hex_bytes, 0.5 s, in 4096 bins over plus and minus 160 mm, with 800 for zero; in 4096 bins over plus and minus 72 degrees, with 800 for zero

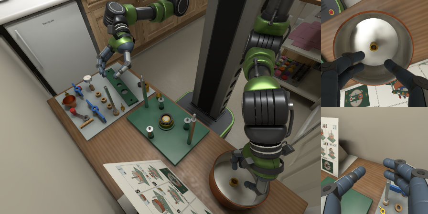R -186 389 442, -30 36 -88, -95 -2 32, 31, tips 0 -24 145, 12 23 147, -12 23 147. L 212 515 144, -1 100 0, 23 0 -97, 34, tips 0 26 146, 12 -25 147, -12 -25 147. Base. Camera 1429, -3 80 60, 100 4 0

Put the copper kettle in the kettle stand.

7679228B15BA8EE8AFC1F800800800800800800800800800800800800800800800BA7800800800800800800800800800800800800
